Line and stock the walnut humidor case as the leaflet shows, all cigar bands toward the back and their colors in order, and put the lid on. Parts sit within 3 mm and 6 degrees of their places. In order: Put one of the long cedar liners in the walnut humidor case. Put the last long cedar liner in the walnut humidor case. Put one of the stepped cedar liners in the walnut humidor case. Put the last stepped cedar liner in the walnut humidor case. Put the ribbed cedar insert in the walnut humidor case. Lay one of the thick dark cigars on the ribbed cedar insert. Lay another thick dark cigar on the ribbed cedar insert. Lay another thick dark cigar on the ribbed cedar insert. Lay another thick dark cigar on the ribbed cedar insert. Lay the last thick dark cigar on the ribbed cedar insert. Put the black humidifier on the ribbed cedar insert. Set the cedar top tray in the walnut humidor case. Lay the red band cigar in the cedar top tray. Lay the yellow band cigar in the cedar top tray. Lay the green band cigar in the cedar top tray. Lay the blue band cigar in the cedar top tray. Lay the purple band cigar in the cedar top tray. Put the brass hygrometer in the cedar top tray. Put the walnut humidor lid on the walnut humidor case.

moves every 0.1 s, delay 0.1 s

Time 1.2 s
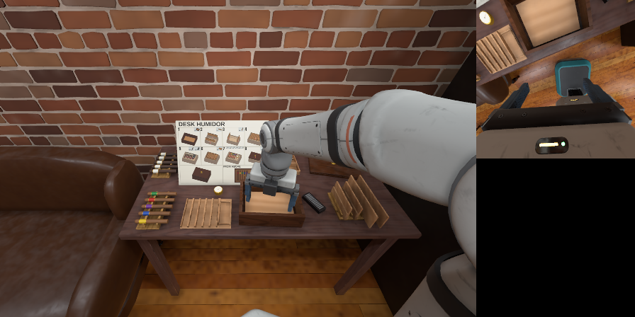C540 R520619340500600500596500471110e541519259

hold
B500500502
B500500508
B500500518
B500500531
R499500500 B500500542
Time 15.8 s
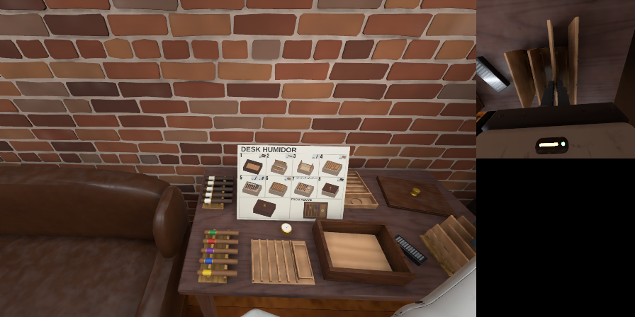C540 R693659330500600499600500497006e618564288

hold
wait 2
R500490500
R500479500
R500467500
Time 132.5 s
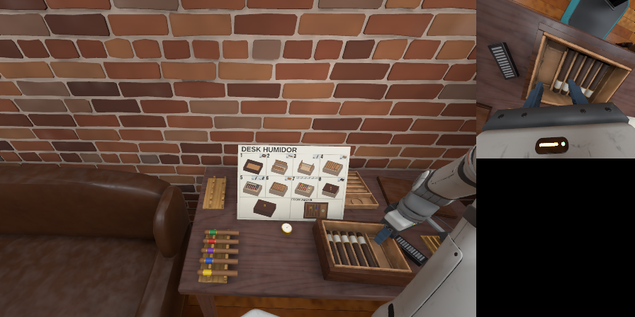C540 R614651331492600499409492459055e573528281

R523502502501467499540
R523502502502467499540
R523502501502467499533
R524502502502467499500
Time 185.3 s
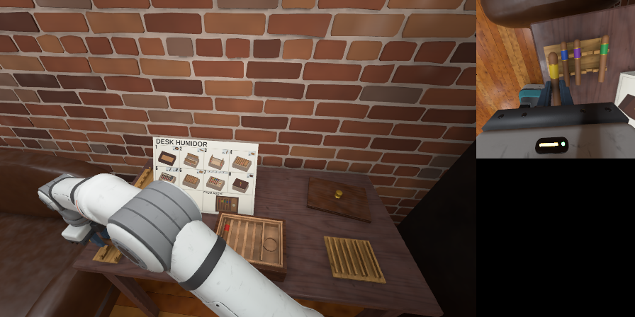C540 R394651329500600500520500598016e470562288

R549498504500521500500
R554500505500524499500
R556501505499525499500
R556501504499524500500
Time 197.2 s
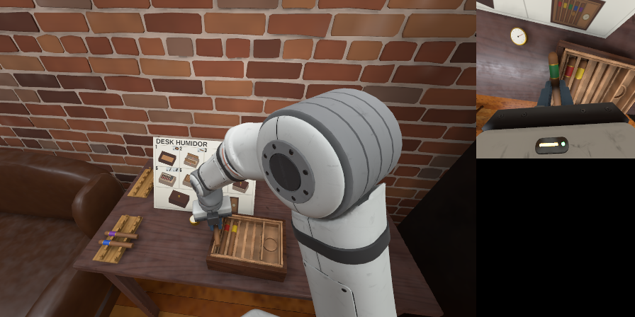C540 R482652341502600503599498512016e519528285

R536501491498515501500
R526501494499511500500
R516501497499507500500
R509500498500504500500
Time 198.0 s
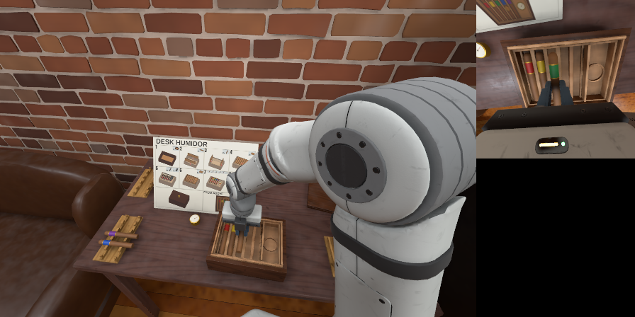C540 R501653336500600500599500484016e528524281

hold
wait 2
R500507500
R500515500
R500517500
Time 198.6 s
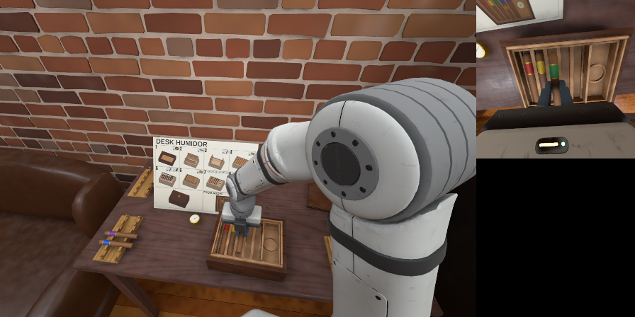C540 R500655336500600500599500484016e528525282

R500513500
R500510500
R500508500
R500505500
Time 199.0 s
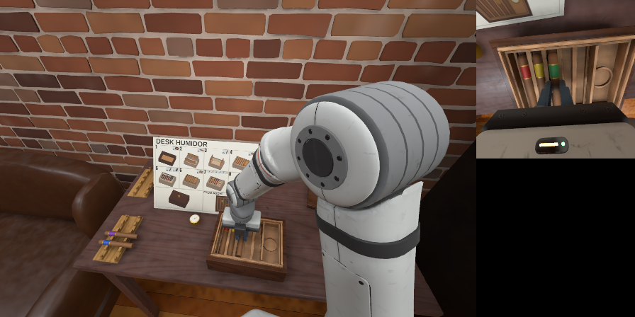C540 R500661336500600500599500484016e526527286

hold
hold
R500499500500500500510
R500500500500500500503
R500500500
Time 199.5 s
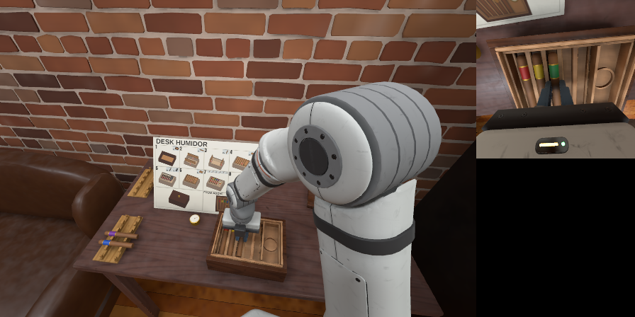C540 R500661336500600500599500484016e525527287

hold
hold
hold
hold
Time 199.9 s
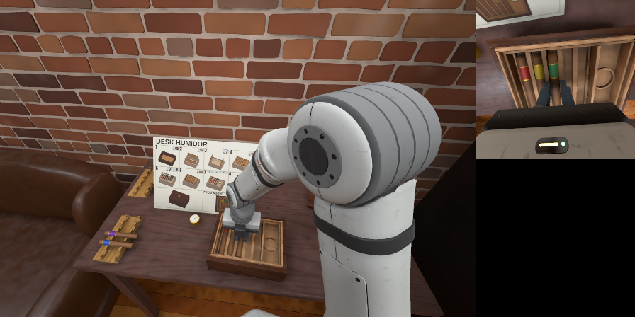C540 R500661336500600500599500484019e525527287

R500493500
R500486500
R499479500500499500500
R495477500500498500503
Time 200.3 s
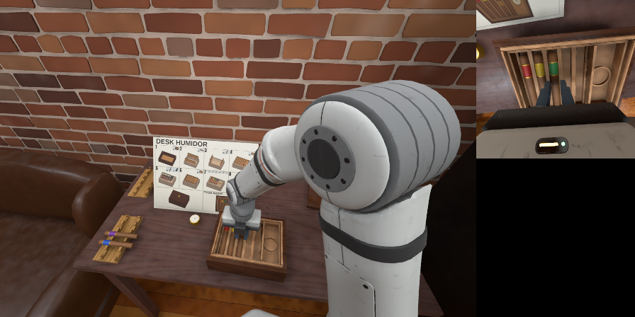C540 R500657336500600500599500484019e526526285

R486483500500495500500
R476492500500490500500
R463498501500484500500
R452500501500480500500
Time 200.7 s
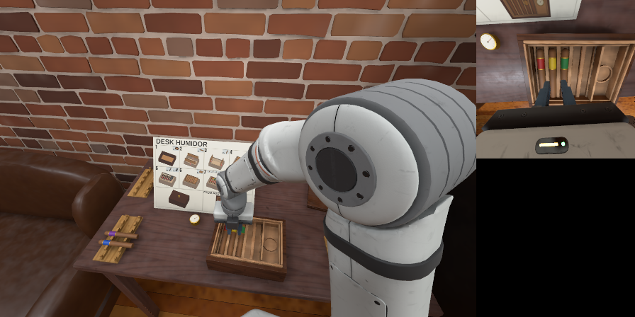C540 R493651336500600500600500495022e526525281

R446501501500478500500
R445502500500477500500
R445502500500477501500
R445501501499477501500
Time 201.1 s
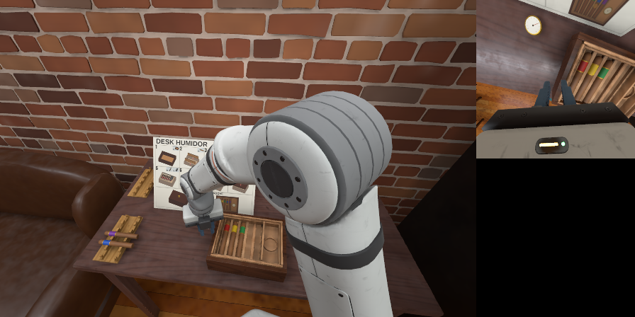C540 R469652336501600501596499528022e515529284

R445501501499477501500
R444501501500477500500
R444501500500478500500
R445501500500478501500
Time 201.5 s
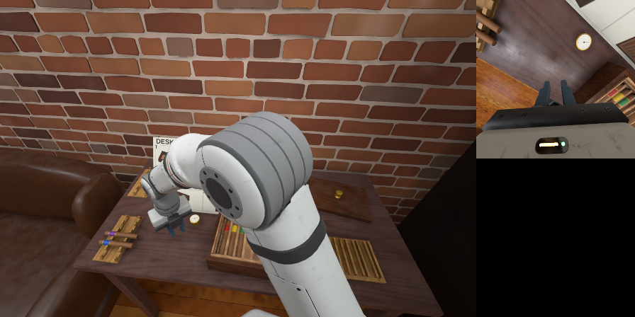C540 R445652337501600500580499559022e502536288

R445501501500477501500
R445501501500477501500
R445502501500477501500
R445501500500477501500
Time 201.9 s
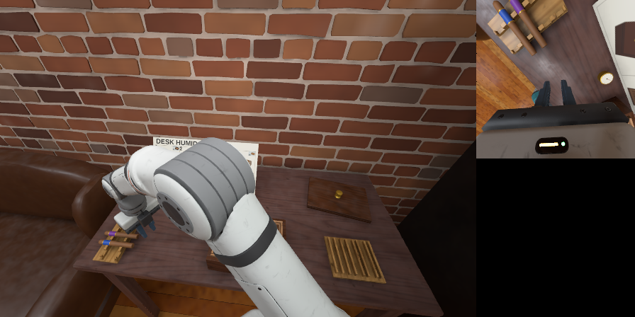C540 R421653337500600500555500583022e488546290

R445501500500477500500
R446502501500478500500
R454505501500482501500
R464509500500486501500
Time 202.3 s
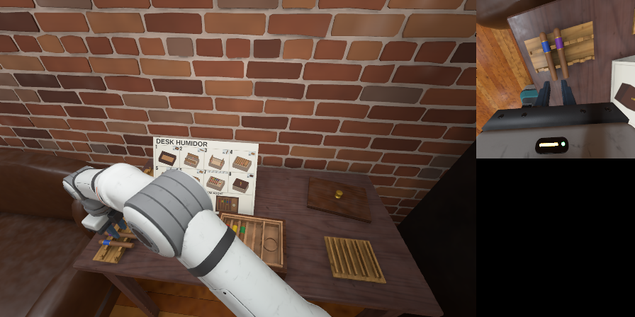C540 R398654337501600500525500597022e474561293

R477514500500490501500
R487518501500494501500
R495514501
R498508500
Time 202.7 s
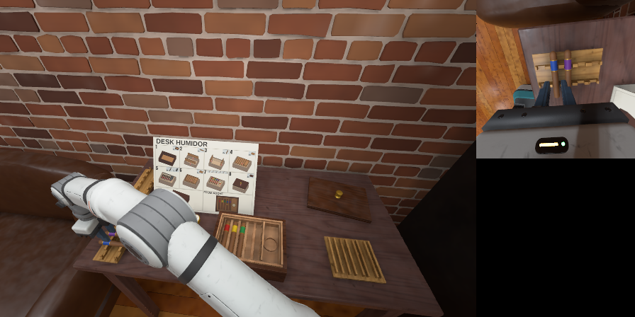C540 R389660337500600499512501599022e467573294

R500504500
hold
hold
hold
hold
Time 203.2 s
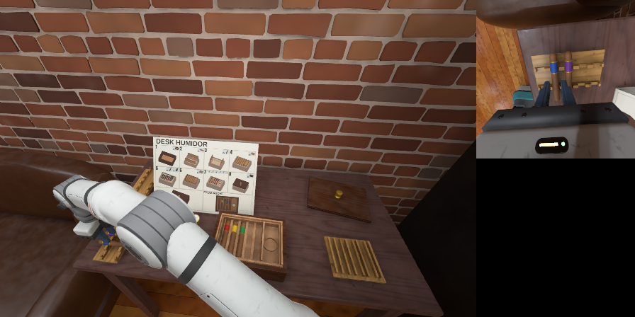C540 R389662337500600500512500599022e466574294

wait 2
R502509499
R504518498
R503520498
R501516499
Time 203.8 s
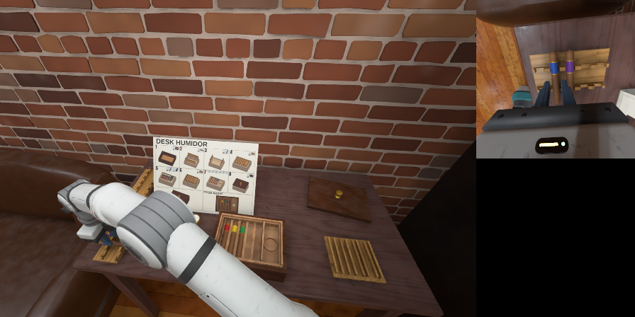C540 R390667337500600500512500599022e466575294

R500513500
R500510500
R501506500
hold
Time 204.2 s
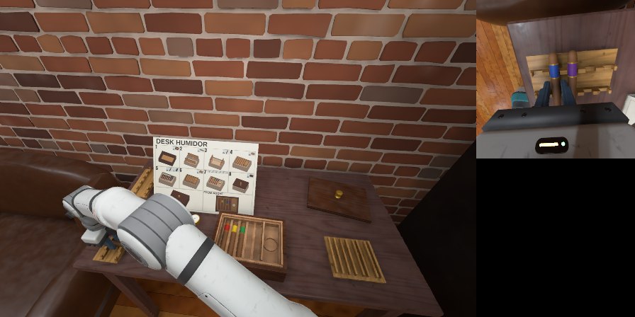C540 R390672337500600500512500599022e465577295

hold
R500499500500500500489
hold
hold
hold
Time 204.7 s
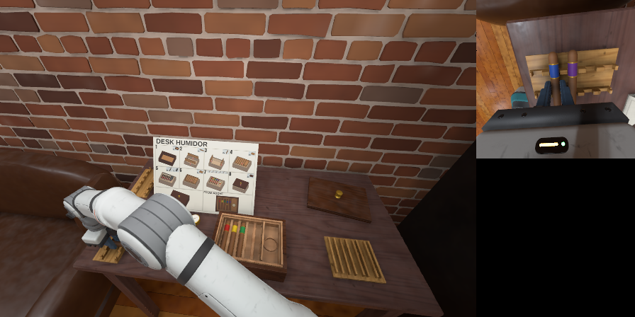C540 R390672337500600500512500599016e465577295

hold
R500500500500500500495
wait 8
R500489500
R500477500
R500465500
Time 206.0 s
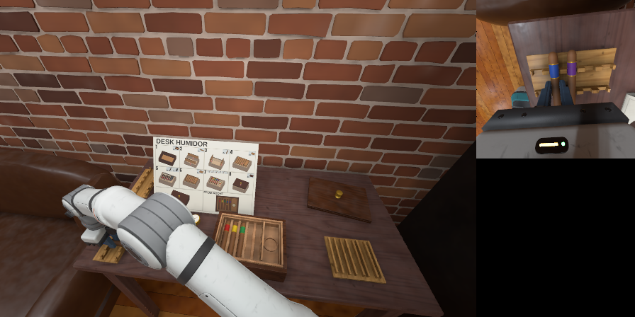C540 R390669337500600500512500599016e465576295

R502459500500501499500
R508462499500504499500
R516471499500507500500
R529483500500511500500
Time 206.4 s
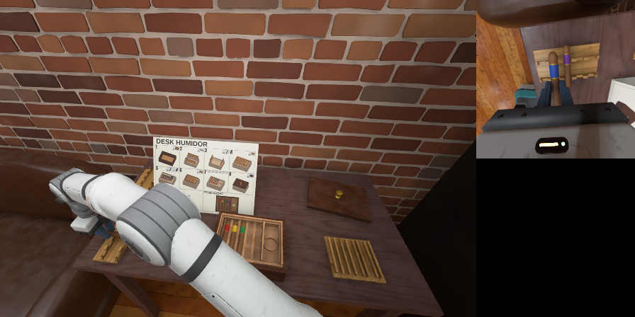C540 R392653337500600500516500599016e469569293

R540492500500515500500
R550497499500519500500
R554500499500521500500
R556501499500522500500
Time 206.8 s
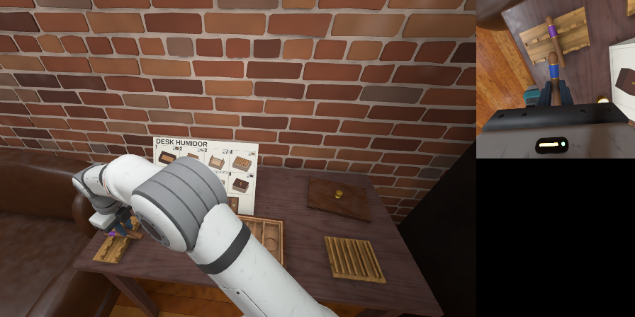C540 R410650336499600500539500592016e480554291

R556501499500522499500
R556501498499522499500
R556501499499522500500
R556501499500522500500
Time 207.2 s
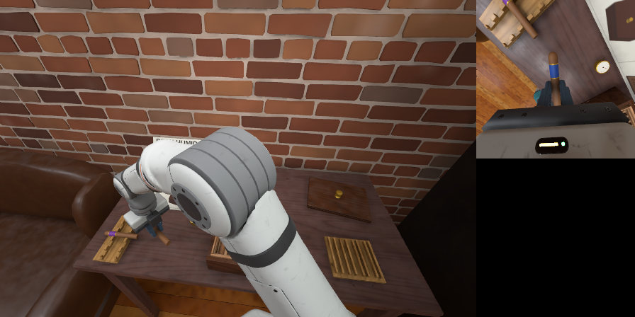C540 R435651336499600500567501574016e494541289

R556501499500522499500
R556501499500522499500
R556501500500522499500
R556501499500522499500
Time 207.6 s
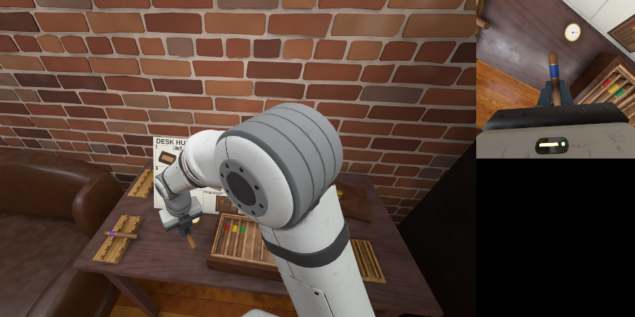C540 R459651336499600500588501547016e507532286

R556501499500522500500
R556501499500521500500
R556501499500521499500
R554501499500521499500
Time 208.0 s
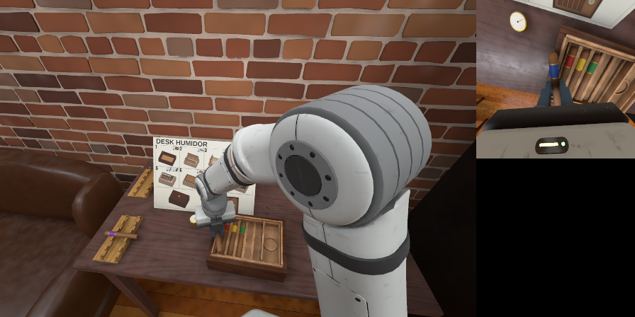C540 R484652335499600500599501516016e520527282

R551501499500520499500
R541501499500516499500
R529501500500512499500
R518500500500507499500
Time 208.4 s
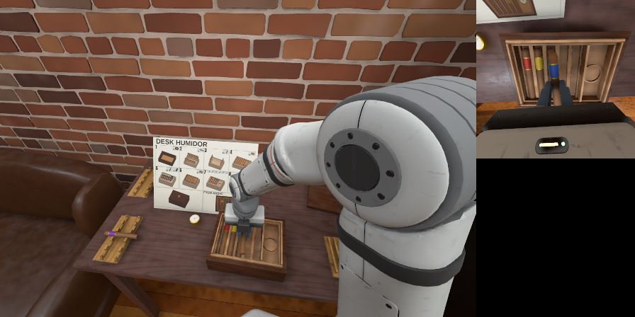C540 R503653335499600500599501489016e529524279

R510500501500504500500
R504500500
R501500500
hold
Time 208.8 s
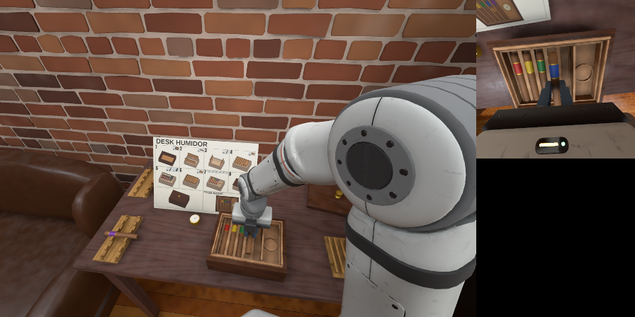C540 R508653335499600500599501483016e532523279

hold
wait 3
R500508500
R499516501
R499517501
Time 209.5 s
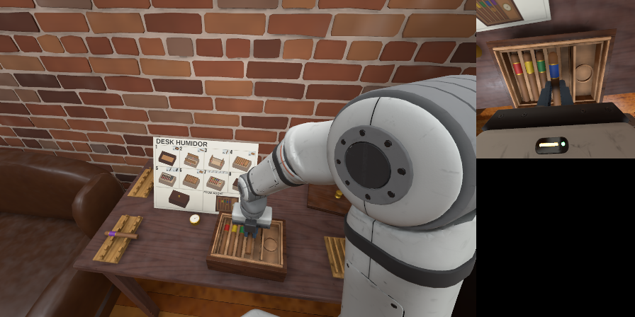C540 R508654335499600500599501484016e531524280

R499514500
R500510499
R500508500
R500505501
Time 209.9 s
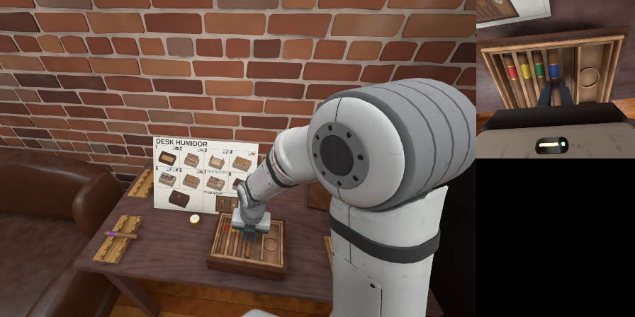C540 R507660335499600500599501484016e529526285

hold
R500499500
hold
hold
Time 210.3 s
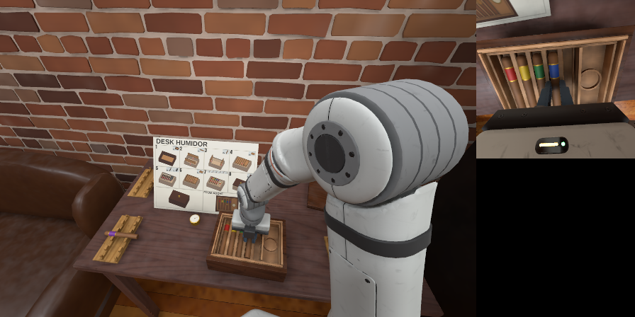C540 R507661335499600500599501484016e529526286

R500500500
R500500500500500500510
R500500500500500500503
hold
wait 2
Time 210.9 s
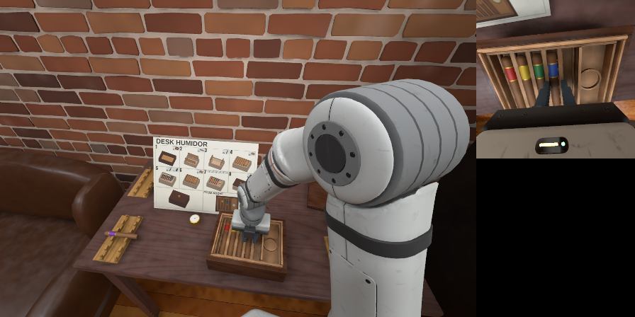C540 R507661335499600500599501484019e529526286

hold
hold
R500493500
R500486500
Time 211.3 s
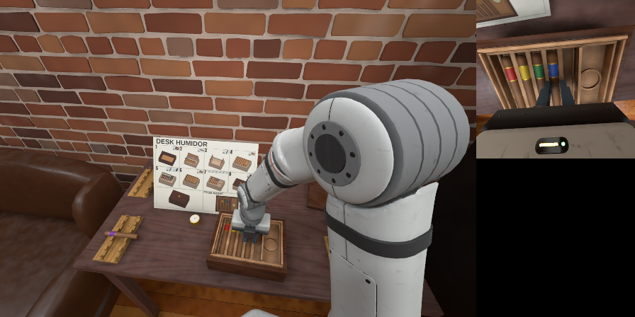C540 R507661335499600500599501484019e529526286

R499480500501499500500
R496478500500498500500
R489483500500495500500
R479491502500492500503
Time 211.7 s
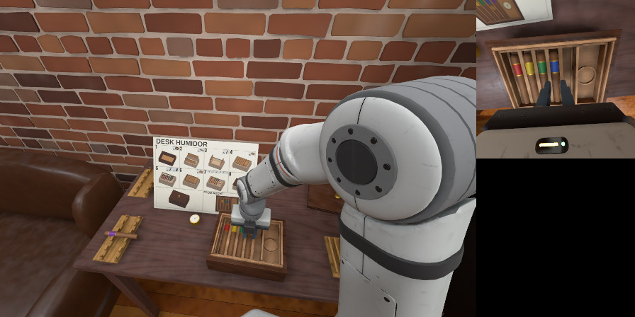C540 R506654335499600501599501485019e531524280

R466497504500487500500
R456500504500483500500
R450501504500480500500
R447501504500479500500
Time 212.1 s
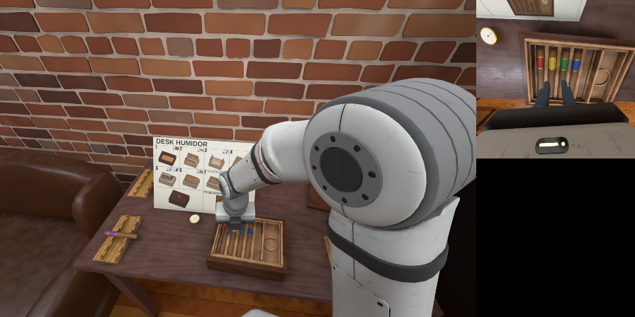C540 R493651336499600501600501504022e525525281

R446501505500479500500
R447501505499479500500
R447501505499479500500
R447501505500479501500
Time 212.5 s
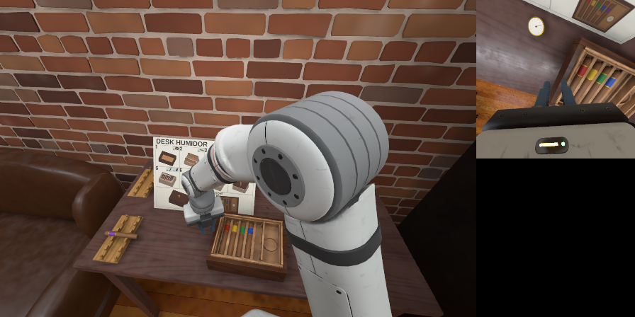C540 R470652338500600500594500535022e514530286

R446501504500479501500
R447501504500480501500
R447501505500480501500
R447501505500479500500
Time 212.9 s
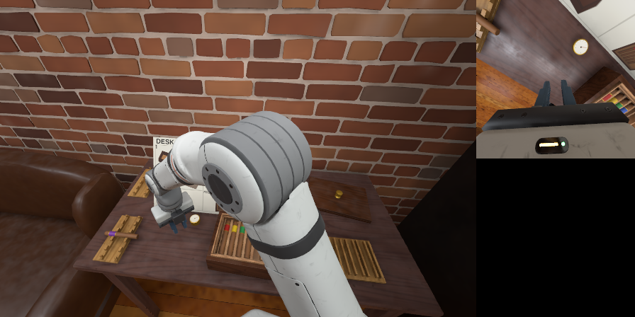C540 R446652340500600500578500562022e501537290

R447501505500479500500
R446501505500479501500
R447501505500479501500
R447501504500479500500
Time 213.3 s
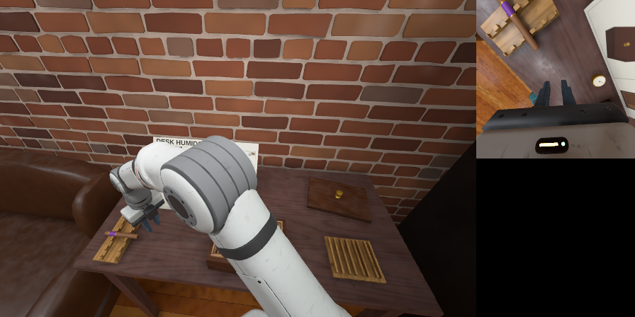C540 R423653343500600500555500584022e487548293

R447502504500480500500
R449502505500481501500
R457505504500483501500
R467509503501487501500
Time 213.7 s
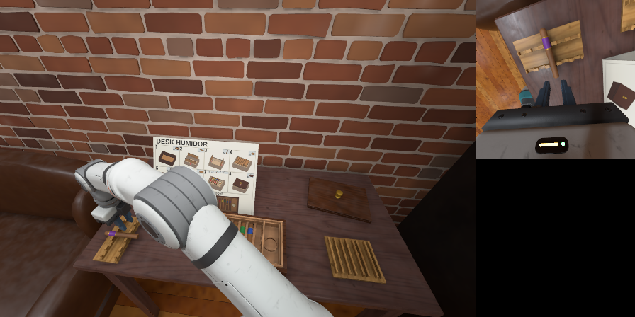C540 R400653344501600499527500596022e474565297

R479514502501492501500
R489517501500496501500
R496514501500498500500
R499508501
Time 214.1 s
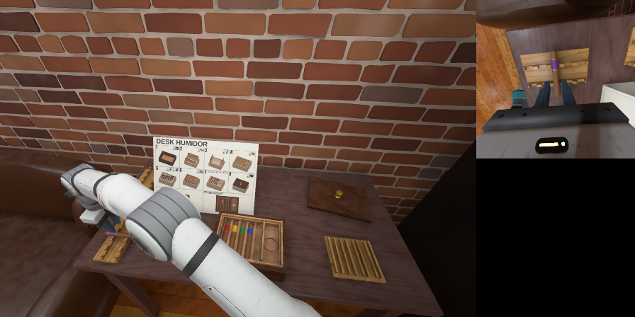C540 R390659345500600500513500599022e467577298

R500503500
hold
hold
hold
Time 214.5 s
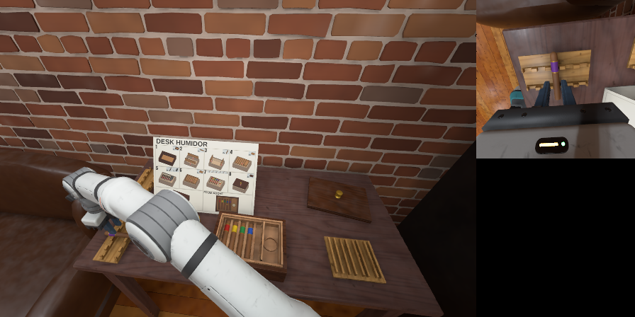C540 R390661345500600500512500599022e466578298

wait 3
R501509500
R503518500
R503520500
R501517500
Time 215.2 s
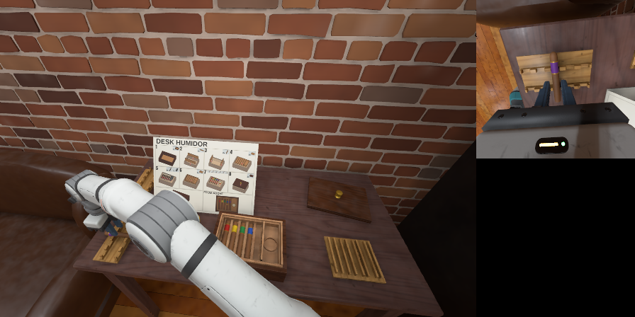C540 R390665345500600500512500599022e466579299

R500514500
R500511500
R500505500
hold
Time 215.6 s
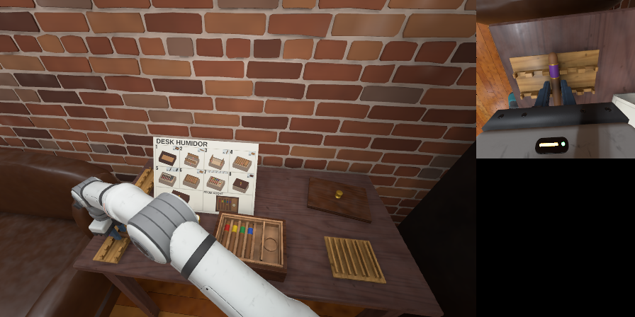C540 R391671345500600500512500599022e465582299

hold
R500500500500500500489
hold
hold
hold
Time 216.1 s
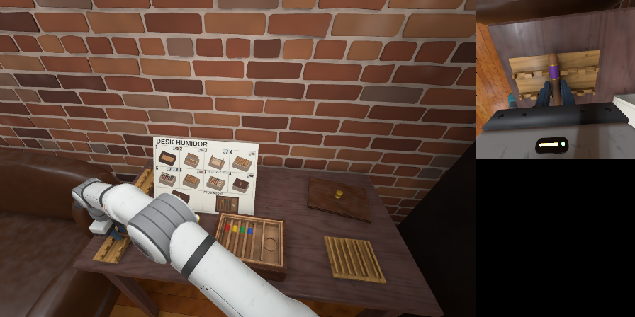C540 R390672345500600500512500599017e465582299

hold
R500499500500500500494
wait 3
R500490500
R500479500
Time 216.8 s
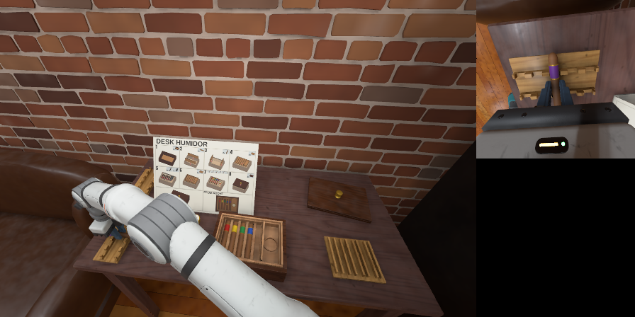C540 R391671345500600500512500599016e465582299

R501467500
R502462499
R506463499500502500500
R513470499500505500500
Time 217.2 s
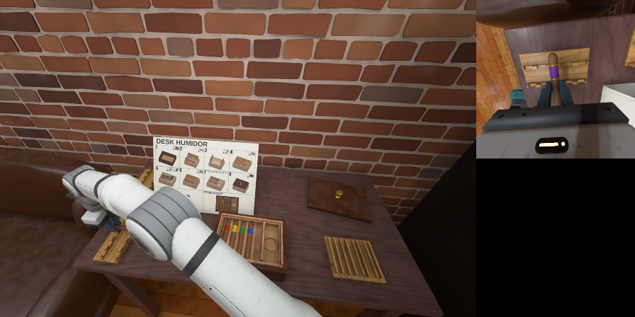C540 R391657345500600500513500599016e467576298

R525481498500509500500
R535490497499513500500
R544496496499517500500
R550499495500520500500
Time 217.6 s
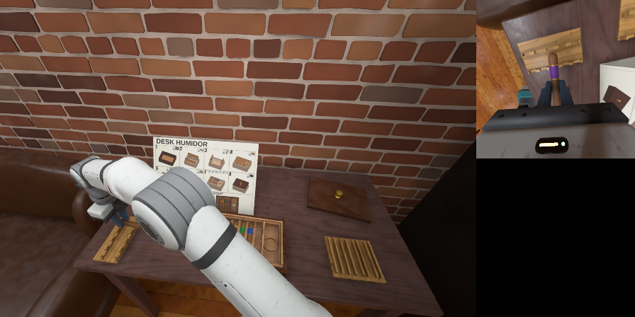C540 R403650344499600500528500596016e475563296

R553500495500520499500
R554501495500520499500
R553502495500520499500
R553501495500520500500
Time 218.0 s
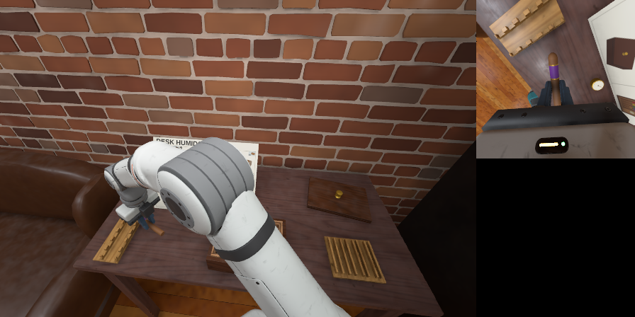C540 R426651342500600500556500583016e488547293

R553500495499520500500
R553501495499520499500
R553501496500520499500
R553501495500521499500
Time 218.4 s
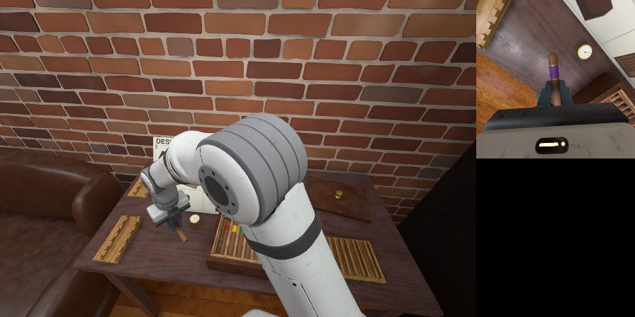C540 R449651340500600500578501562016e501537289

R554501495500521499500
R553501495500520499500
R553501495500520500500
R553501495500520500500
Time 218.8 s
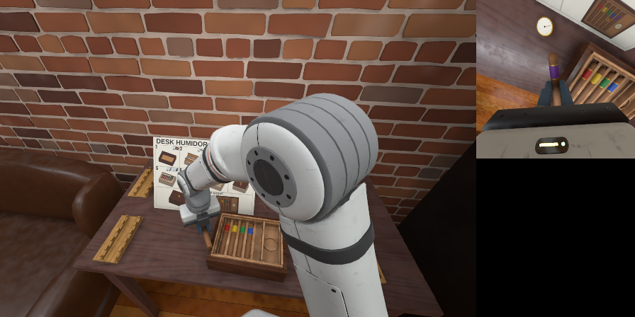C540 R472652338500600500594500535016e514530286

R553501496500520499500
R552501496500520499500
R551501495500519499500
R548501495500518499500
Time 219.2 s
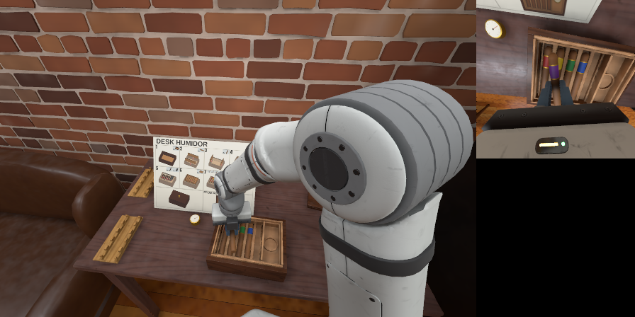C540 R495652336499600500600501505016e525525282

R537500497500514499500
R526500498500510500500
R516500499500506500500
R509500500500503499500
